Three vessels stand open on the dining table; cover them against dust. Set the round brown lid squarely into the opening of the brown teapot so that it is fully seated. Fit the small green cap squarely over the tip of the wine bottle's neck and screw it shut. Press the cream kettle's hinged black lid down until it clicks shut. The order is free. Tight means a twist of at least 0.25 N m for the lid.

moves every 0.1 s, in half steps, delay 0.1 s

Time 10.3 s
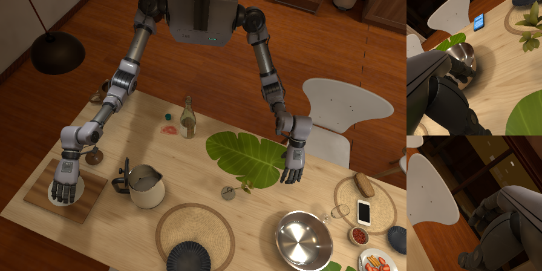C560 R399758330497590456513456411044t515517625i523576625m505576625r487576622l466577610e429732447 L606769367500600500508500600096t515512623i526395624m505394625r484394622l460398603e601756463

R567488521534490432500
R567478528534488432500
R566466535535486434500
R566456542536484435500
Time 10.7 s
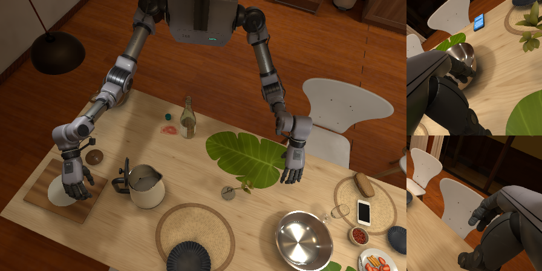C560 R414753336540589477504474404044t515517625i523576625m505576625r487576622l466577610e425723443 L606769367500600500508500600096t515512623i526395624m505394625r484394622l460398603e601756463

R559446545535482442500
R548448544531482451500
R533454538524484463500
R522466528516488475500
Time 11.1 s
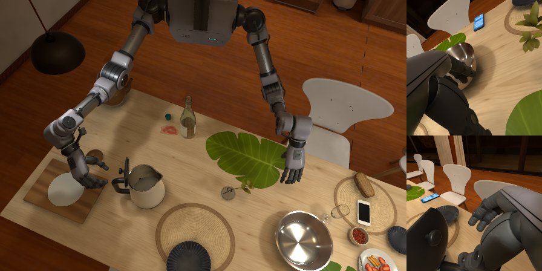C560 R426742346571570503510494401044t515517625i523576625m505576625r487576622l466577610e422716442 L606769367500600500508500600096t515512623i526395624m505394625r484394622l460398603e601756463

R509482515509492486500
hold
hold
hold
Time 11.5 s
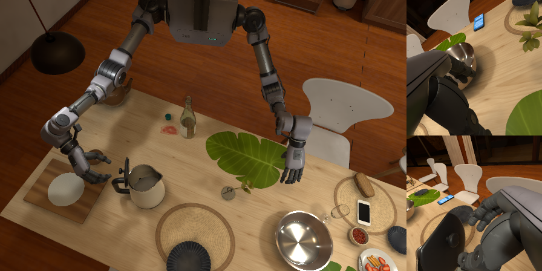C560 R427739348575565508513497401044t515517625i523576625m505576625r487576622l466577610e422713441 L606769367500600500508500600096t515512623i526395624m505394625r484394622l460398603e601756463

R514506500t500502500i500498500m500498500r500498500
R529512499500502500500t500501500i500499500m500499500r500496500l501496500
R535516501t500509499i500496500m500498500
R532514502t500501500i500499500r500499500l500501500
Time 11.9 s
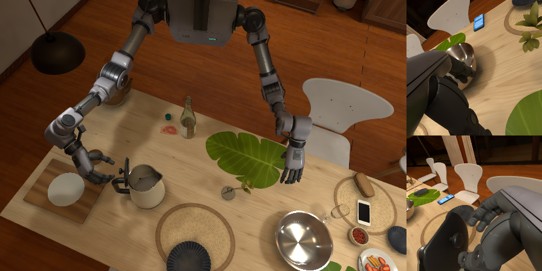C560 R432741348575565507512497401040t515520624i523575625m505575625r487573622l466574610e424720443 L606769367500600500508500600096t515512623i526395624m505394625r484394622l460398603e601756463

R528512501t500503500i500498500r500499500l500499500
R522510502t501511498i499493499m500496499
R513506501t500501500i500499500m500499500
R506504502t499497500m500499500
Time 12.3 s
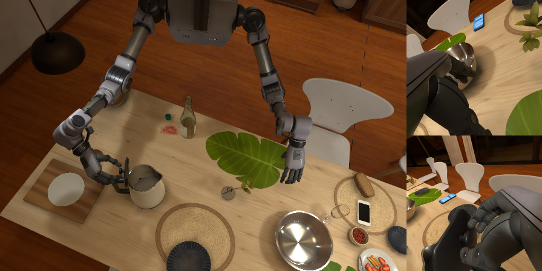C560 R437743349575565507512497401028t516528623i522569625m505572625r487572622l466573610e426725444 L606769367500600500508500600096t515512623i526395624m505394625r484394622l460398603e601756463

Rt499493501
hold
Rt500501500i500498500m500499500r500498500l500499500
Rt500505500i499495500m500495500r500494500l501496500
R500500500498498499500t500509500i499491500m500492500r501491500l502493500
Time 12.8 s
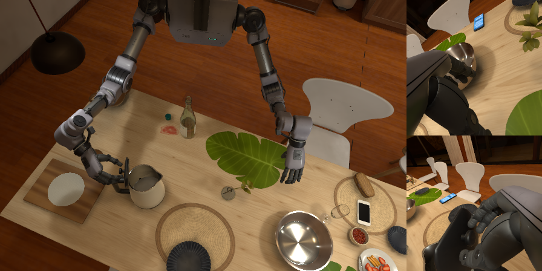C560 R437743349575565507512497401034t515522624i523571625m505572625r487571622l467573610e426725444 L606769367500600500508500600096t515512623i526395624m505394625r484394622l460398603e601756463

Rt500511500i499490500m500490500r501490500l502491500
Rt500507500i499495500r500495500l501494500
Rt500501500i500500499m500495500r500496500l501494500
Rt501503499i500496499m500501500r500496500l501494500
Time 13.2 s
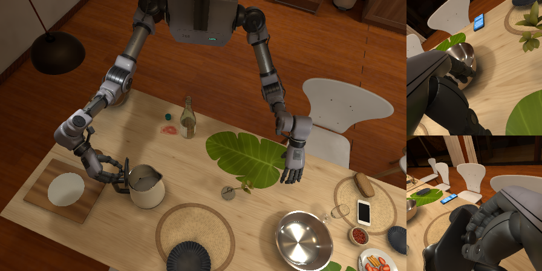C560 R437743349576565507513496401018t515530625i522564626m505562625r488561622l468563610e426725444 L606769367500600500508500600096t515512623i526395624m505394625r484394622l460398603e601756463

R502502501t501508497i499493498m500499499r500496500
R506500502500500504500t501514496i499490498m500498499
R525498502500500519500t501514496m500496499
R546498503498500537500t502513496
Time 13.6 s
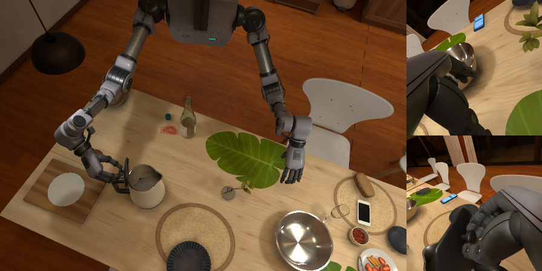C560 R438743349574567507513496401015t514532624i522563626m505562625r488557622l470558610e428727444 L606769367500600500508500600096t515512623i526395624m505394625r484394622l460398603e601756463

R561504505495500544500i499491497
R564512507495500549500
R562522506496500552500
R556528505495500549500
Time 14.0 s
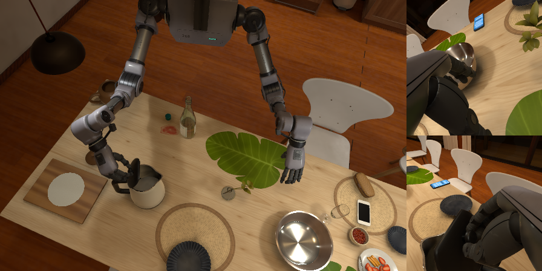C560 R451746350542590504514498401015t515532624i522563626m505561625r488557622l470558610e444735444 L606769367500600500508500600096t515512623i526395624m505394625r484394622l460398603e601756463

R547534504494500546500
R540538504494500546500
R531534503497500538500
R522528502498500529500
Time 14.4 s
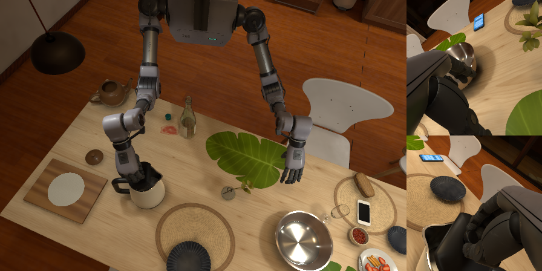C560 R458753351511599501514500401016t514532624i522564626m505562625r488557622l470558610e462739446 L606769367500600500508500600096t515512623i526395624m505394625r484394622l460398603e601756463

R513522501497500519500
R509518501499500513500
R504514500
R502512501499500502500
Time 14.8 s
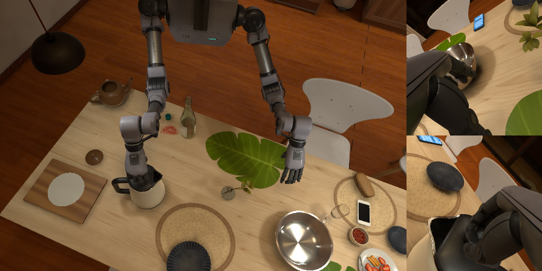C560 R459757351500600500514500401016t514532624i522564626m505562625r488557622l470558610e467740447 L606769367500600500508500600096t515512623i526395624m505394625r484394622l460398603e601756463

hold
hold
Rt502509498i499493498
R500502500500498500500t501503500i500498500m500499500
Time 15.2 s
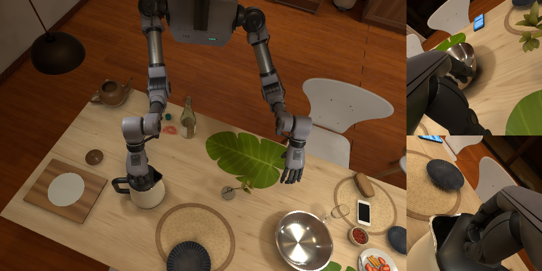C560 R459758351500600500514500401012t514533623i522562625m505560624r488557622l470558610e467741448 L606769367500600500508500600096t515512623i526395624m505394625r484394622l460398603e601756463

Rt500499500i500501500m500501500
Rr500501500l500501500
R500500500t500499499m500502500r500502500l500502500
Ri500501500m500503501r500502500
Rt500497500i500503500m500505501r500504500l499503500
R500496500t500493501i501507500m500510501r499508500l499506500
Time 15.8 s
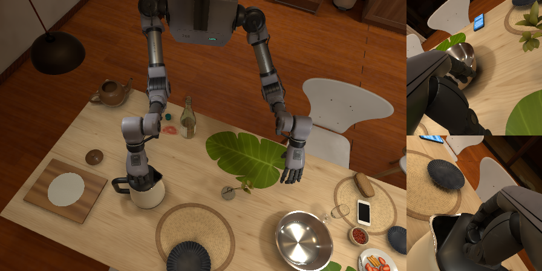C560 R459758351500600500515500401016t514531623i522564625m505561624r488559622l469560610e467740447 L606769367500600500508500600096t515512623i526395624m505394625r484394622l460398603e601756463

R500476500t500489501i501509500m500514501r499509500l498509500
R496456502500502500500t500489501i501510500m500513500r499513500l497514500
R468452517m500506500r499511500l498512500
R434466536499500497500
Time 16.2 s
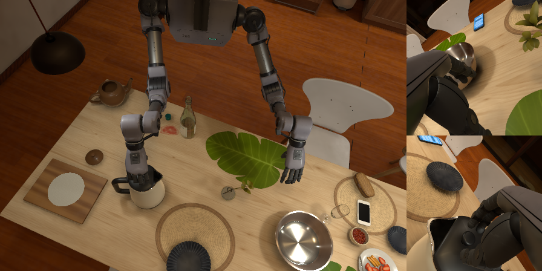C560 R457751352500600499514499401042t514519624i523576625m505577625r487574622l466575610e465739446 L606769367500600500508500600096t515512623i526395624m505394625r484394622l460398603e601756463

R410490549
R402512554498498499500t501499500
R403528552
R400538553499500497500
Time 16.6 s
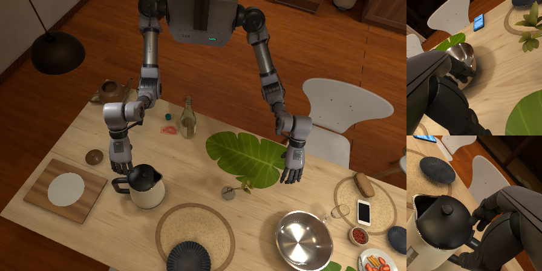C560 R439751362501600498515498401044t515518625i523577625m505577625r487577622l466577610e449748452 L606769367500600500508500600096t515512623i526395624m505394625r484394622l460398603e602756463

R403544548
R407550545
R412556546
R413560547
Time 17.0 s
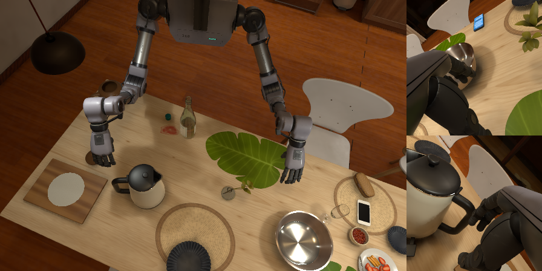C560 R417762374502600498515497401044t515517625i523577625m505577625r487577622l466577610e430755465 L606769367500600500508500600096t515512623i526395624m505394625r484394622l460398603e602756463

R414564550502500501500
R418566547
R421570547
R427570548502502501500
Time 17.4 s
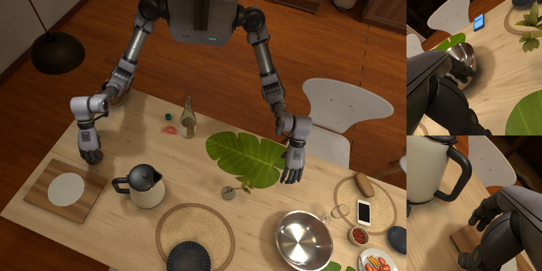C560 R399776384502600499515498401044t515517625i523577625m505577625r487577622l466577610e413757481 L606769367500600500508500600096t515512623i526395624m505394625r484394622l460398603e602756463

R433570545
R448564538502500501500
R466552523
R481542514
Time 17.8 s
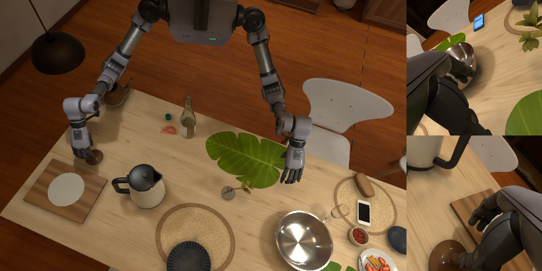C560 R387790393501600500515500401044t515517625i523577625m505577625r487577622l466577610e406757492 L606769367500600500508500600096t515512623i526395624m505394625r484394622l460398603e602756463

R491524506
hold
hold
hold
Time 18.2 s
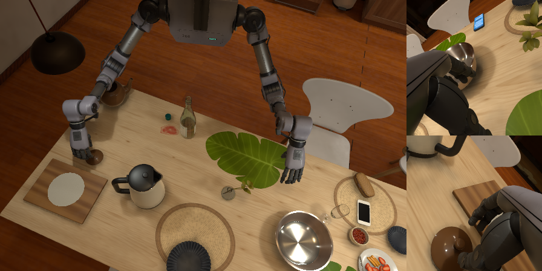C560 R386793393501600500515500401044t515517625i523577625m505577625r487577622l466577610e405757493 L606769367500600500508500600096t515512623i526395624m505394625r484394622l460398603e601756463

hold
R503514499t500502500i500498500m500499500r500498500
R503528499501502503500t500505500i500495500m500495500r500495500l501497500
R502534501t500505500r500495500
R500534500t500504500i500496500m500496500r500496500
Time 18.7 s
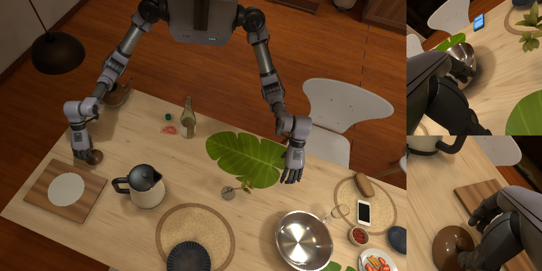C560 R386797393500600500514500401038t515520625i523573625m505574625r487573622l466576610e408759493 L606769367500600500508500600096t515512623i526395624m505394625r484394622l460398603e601756463

R500532500t500507499i500496500m500499500l501496500
R500526500t500501500i500499500m500499500l500501500
R499516502t500504499i500498500m500499500l500498500
Rt500498500i500501500
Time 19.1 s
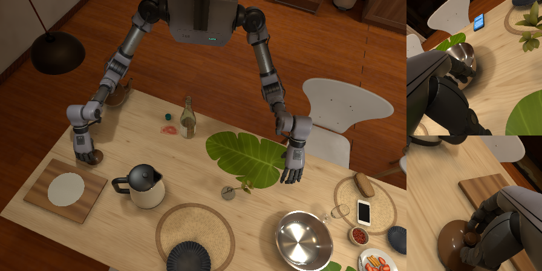C560 R386804393500600500514500401030t515525624i523570625m505571625r487571622l466574610e409760493 L606769367500600500508500600096t515512623i526395624m505394625r484394622l460398603e601756463

hold
hold
R500500500500498500500t500500501i500498500m500499500r500498500l500499500
Rt500504500i499494500m500495500r501494500l501496500
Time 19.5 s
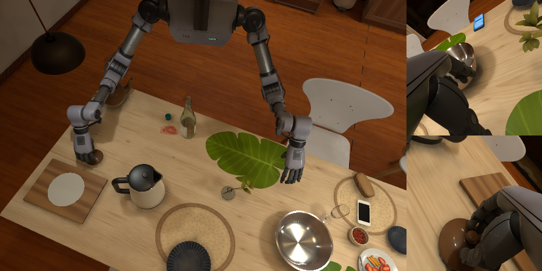C560 R386804394499600500515500401030t515524625i522569625m505570625r487569622l467571610e409760493 L606769367500600500508500600096t515512623i526395624m505394625r484394622l460398603e601756463

Rt500508500i499491500m500492500r501491500l502493500
Rt500510500i500495500m500490500r500494500l502490499
R501500498498498499500t500504500i499494500m500495500r501494500l501494499
Rt500504500i500501500m500496500l501495500
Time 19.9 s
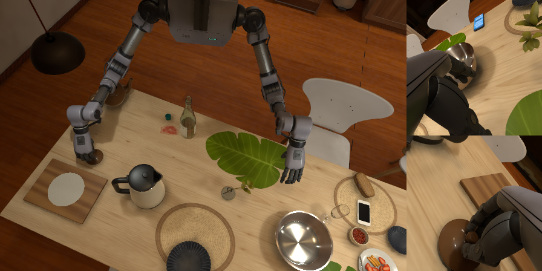C560 R386804393500600500515500401015t515532625i522562626m505561625r488562622l469562609e409760493 L606769367500600500508500600096t515512623i526395624m505394625r484394622l460398603e601756463

Rt500504498i500497499m500500499r500495500l501496500
R500500500t501512496i500494498m500498499l501496500
R500486500500502500500t502518493i499490497m500496498
R498468499t502518494i499490497m500495498
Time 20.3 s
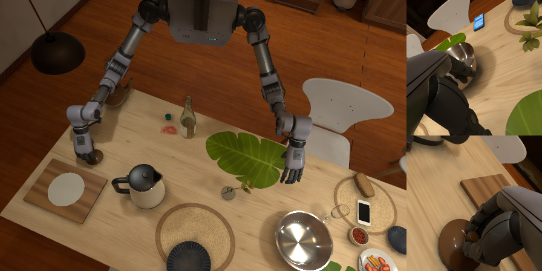C560 R386803393500600500515500401012t515534623i522562625m505561625r488557622l470558609e409760493 L606769367500600500508500600096t515512623i526395624m505394625r484394622l460398603e601756463

R498454492500498500500i499489496m500494497r500499500
R500448486500494500500
R502454482500494500500
R502468485500494500500m500494498
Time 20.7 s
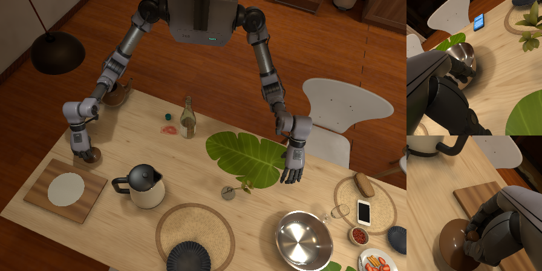C560 R386793391500600499518499402011t515535623i522561625m505561625r488556622l470557609e407757490 L606769367500600500508500600096t515512623i526395624m505394625r484394622l460398603e601756463

R503484492
hold
hold
B499502499
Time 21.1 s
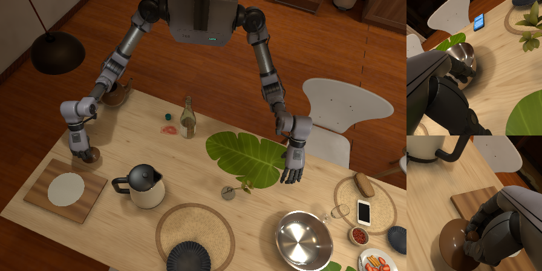C560 R387791390500600499519499402011t515535624i522561625m505561625r488556622l470557609e407756489 L606769367500600500508500600096t515512623i526395624m505394625r484394622l460398603e601756463

B494506497
B486512494
B478519492
B471526489
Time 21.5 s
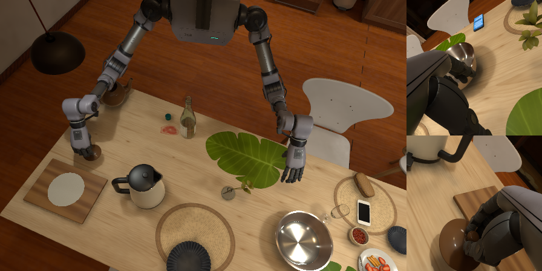C560 R390791399500600499517499402011t515535624i522561625m505561625r488556622l470557609e411756495 L609769371500600500510500600096t515512623i526395624m505394625r484394622l460398603e606756467

B465531487
B460536484
B456539483
B452543481
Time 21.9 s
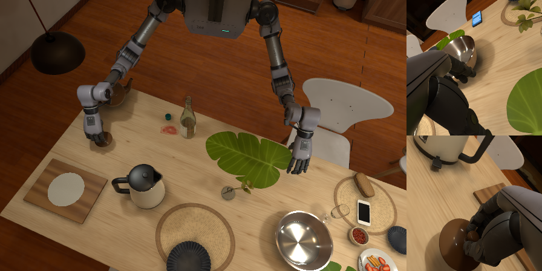C560 R400791418500600499513499401011t515535624i522561625m505561625r488556622l470557609e426756515 L618769381500600500514500599096t515512623i526395624m505394625r484394622l460398603e619756478

B449545480
B449545480
B450545481
B451545481
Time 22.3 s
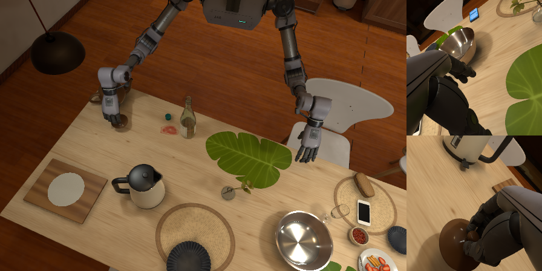C560 R418791448500600499507499400011t515535624i522561625m505561625r488556622l470557609e448756541 L633769398500600500521500598096t515512623i526395624m505394625r484394622l460398603e638756492

B454542482
B456539483
B460535484
B466530486
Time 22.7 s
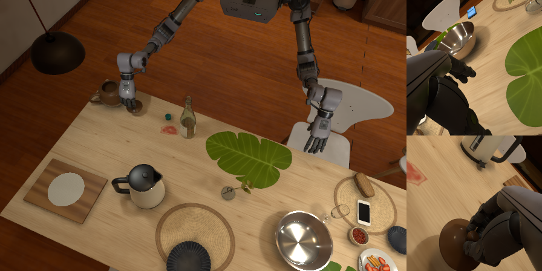C560 R431791468500600499502499400011t515535624i522561625m505561625r488556622l470557609e468756561 L644769407500600500525500597096t515512623i526395624m505394625r484394622l460398603e655756503

B472525489
B479518492
B486512495
Rt503516494m500493497
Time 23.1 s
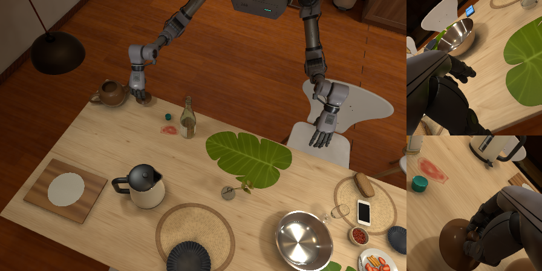C560 R439791479500600499499499400011t515535624i522561625m505561625r488556622l470557609e478756572 L650769413500600500528500596096t515512623i526395624m505394625r484394622l460398603e664756508

hold
hold
hold
R502502501501500498500
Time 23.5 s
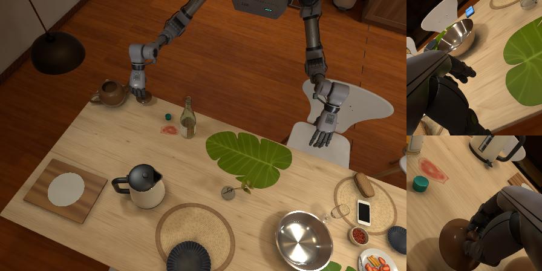C560 R439791479500600499499499400011t515535623i522561625m505561625r488556622l470557609e478756572 L649769413500600500528500596096t515512623i526395624m505394625r484394622l460398603e664756508

R502500501
hold
hold
hold
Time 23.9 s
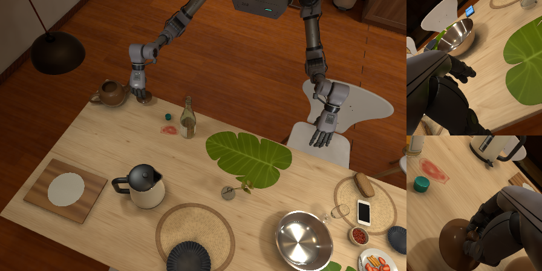C560 R439791479500600500499500400011t515535623i522561625m505561625r488556622l470557609e478756571 L650769413500600500528500596096t515512623i526395624m505394625r484394622l460398603e664756508

R487482501499498497500
R472462496500496496500
R453434484500494493500
R442414472499492490500
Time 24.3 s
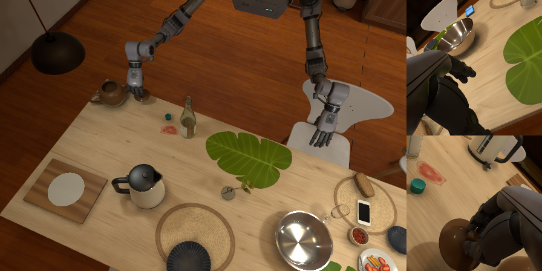C560 R434783478504600500502500400011t515535623i522561625m505561625r488556622l470557609e474750568 L650769413500600500528500596096t515512623i526395624m505394625r484394622l460398603e664756508

R425410473500498493500
R409420483502506494500
R398446504501520498500
R392468521501532503500
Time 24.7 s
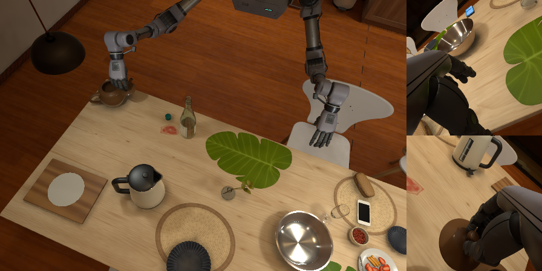C560 R415767474509600499498500400011t515535623i522561625m505561625r488556622l470557609e467734554 L650769413500600500528500596096t515512623i526395624m505394625r484394622l460398603e664756508

R398492537502540508500
R416510539504542512500t502515495i499489496
R445528531502536511500
R471534520501528510500
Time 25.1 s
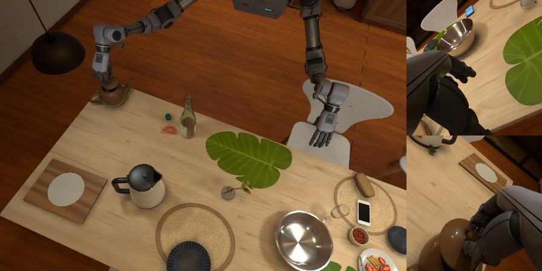C560 R397768482503600500470500405011t515534624i522561625m505561625r488556622l470557609e464730555 L650769413500600500528500596096t515512623i526395624m505394625r484394622l460398603e664756508

R487524509500516507500
R496510502
hold
hold
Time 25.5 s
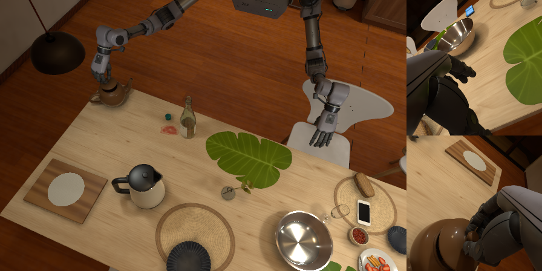C560 R395771483500600499463500407011t515534624i522561625m505560625r488556622l470557609e464733557 L650769413500600500528500596096t515512623i526395624m505394625r484394622l460398603e664756508

hold
R500506500
R499510497
R499512497
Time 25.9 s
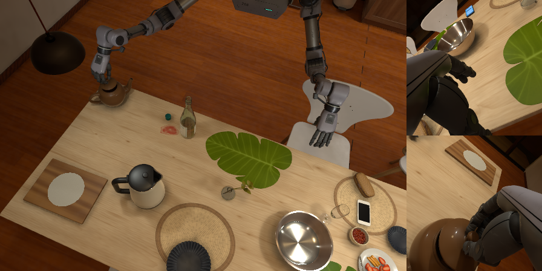C560 R395772483500600500463500407011t515534624i522561625m505560625r488556622l470557609e465733557 L650769413500600500528500596096t515512623i526395624m505394625r484394622l460398603e664756508

R500510500
R500510500
R500512500
R500512500
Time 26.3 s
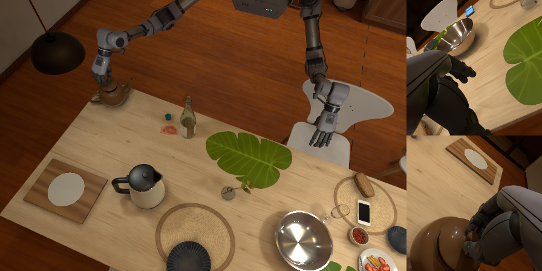C560 R395774483500600500463499407011t515534624i522561625m505560625r488556622l470557609e465734557 L650769413500600500528500596096t515512623i526395624m505394625r484394622l460398603e664756508

R500512500
R500510500
R500510500
R500512500
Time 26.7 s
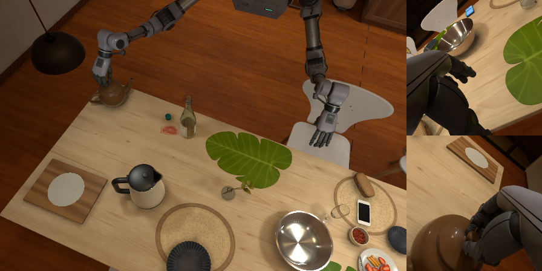C560 R395777483500600499463499407011t515534624i522561625m505560624r488556622l470557609e465734556 L650769413500600500528500596096t515512623i526395624m505394625r484394622l460398603e664756508

hold
R502500501
hold
R500500500
hold
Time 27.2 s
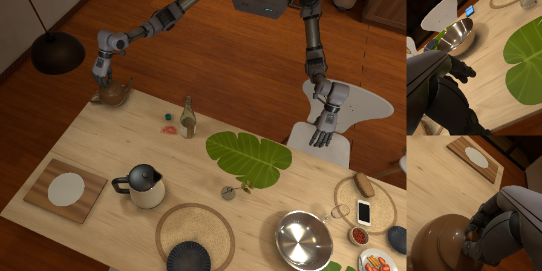C560 R395777483500600500463499407011t515534624i522561625m505560624r488556622l470557609e465734556 L650769413500600500528500596096t515512623i526395624m505394625r484394622l460398603e664756508

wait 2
Rt502511497i499493498m500497499
R500500500500498500500t500503500i500498500m500499500
Rt500499500i500501500m500501500
Rr500501500l500501500
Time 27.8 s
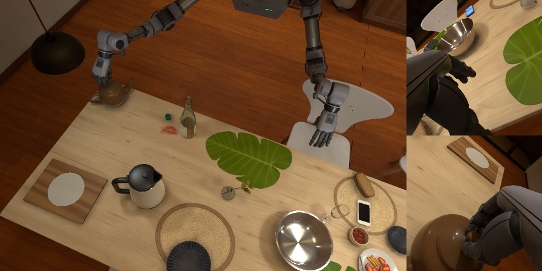C560 R395777483500600500464500407014t515532624i522562625m505561625r488556622l470557609e465734556 L650769413500600500528500596096t515512623i526395624m505394625r484394622l460398603e664756508

R502500501t500500499i500501499r500502500l500502500
Rt500499500i500501500m500501500r500502500
R500498500t500496500i500504500m500504500r500504500l499504500
R498494499t500491500i501508500m500509500r499509500l498510500
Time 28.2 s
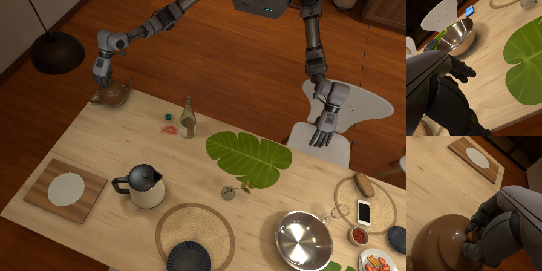C560 R395776483500600500464500407020t515529624i522565625m505564624r488560622l469561609e465734556 L650769413500600500528500596096t515512623i526395624m505394625r484394622l460398603e664756508

R500476500t500489500i501510500m500512500r499514500l498510501
R507460497500502500500t500489501i501511501m500512501l497514500
R535470482502500501500t500490501i501510501m500511501r499514500l497512500
R570490468501496503500t500493500m500506501l498510500
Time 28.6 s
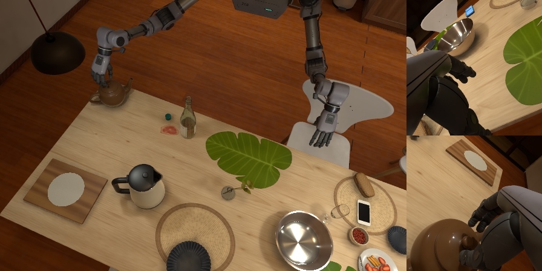C560 R398770481499600500463500407045t515517625i523577626m505577625r487574622l466576610e466735557 L649769413500600500528500596096t515512623i526395624m505394625r484394622l460398603e664756508

R593516462501492503500m500503500l499505500
R600534462502490501500
R602540463500488500500
R602538466500486500500
